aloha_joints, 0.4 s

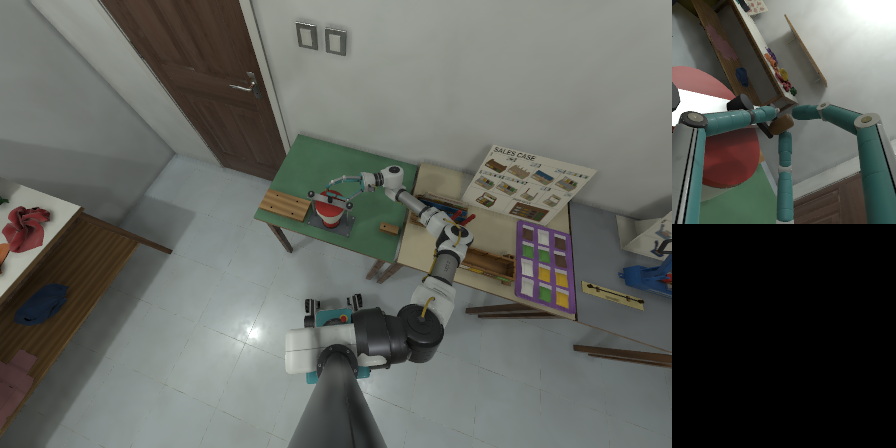R joints 65 44 -83 71 -10 68 134, 607 -23 253, -10 99 -4, 88 11 45, 22, tips 0 -17 199, 15 8 199, -15 10 200. Torso joints 317. Base. Camera 90 -14 1078, 39 -3 -92, -9 -100 0
[1.136, 0.766, -1.445, 1.245, -0.182, 1.181, 2.336, 0.12, 0.000, -0.017, 0.199, 0.015, 0.008, 0.199, -0.015, 0.010, 0.200, 0.317, 0.000, 0.000, 0.000]

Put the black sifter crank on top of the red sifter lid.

[1.140, 0.773, -1.445, 1.241, -0.180, 1.191, 2.338, 0.18, 0.000, -0.022, 0.199, 0.019, 0.011, 0.199, -0.020, 0.012, 0.199, 0.317, 0.000, 0.000, 0.000]
